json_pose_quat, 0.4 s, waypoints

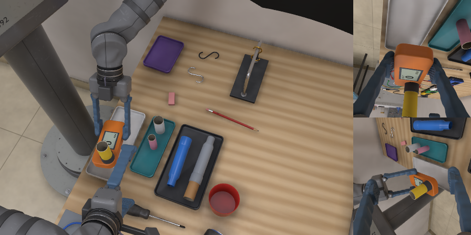R 596 -146 238, -36 68 -64, 30 -57 -77, 124. L 434 -55 116, 27 -47 -84, 89 46 3, 61. Camera 864 -263 1014, -31 34 -89, 78 62 -4
{"right": {"position": [0.596, -0.146, 0.238], "rotation": [0.410, -0.879, -0.220, 0.104], "gripper": 0.124}, "left": {"position": [0.434, -0.055, 0.116], "rotation": [0.251, 0.504, 0.815, -0.136], "gripper": 0.061}}

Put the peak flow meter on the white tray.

{"right": {"position": [0.596, -0.147, 0.238], "rotation": [0.411, -0.879, -0.219, 0.103]}, "left": {"position": [0.416, -0.045, 0.046], "rotation": [0.174, 0.575, 0.789, -0.126], "gripper": 0.051}}
